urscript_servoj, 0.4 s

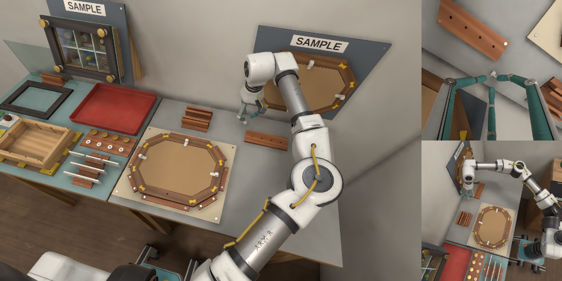R joints 123 38 -103 61 -81 86 110, 777 -247 911, 20 0 -98, -5 100 -1, 27, tips 0 -20 200, 17 10 200, -17 10 199. Torso joints 172. Base. Camera 186 -238 1583, 53 13 -84, 25 -97 1
servoj([2.1550, 0.6553, -1.7968, 1.0700, -1.4145, 1.4946, 1.9163])
rq_move(216)
set_thumb([0.000, -0.020, 0.200])
set_index([0.017, 0.010, 0.200])
set_middle([-0.017, 0.010, 0.199])
set_torso([0.172])
set_base([0.000, 0.000, 0.0000])

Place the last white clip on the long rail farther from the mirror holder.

servoj([2.1060, 0.6707, -1.8266, 1.1029, -1.4253, 1.4288, 1.9226])
set_torso([0.174])
set_base([0.000, 0.000, -0.0001])
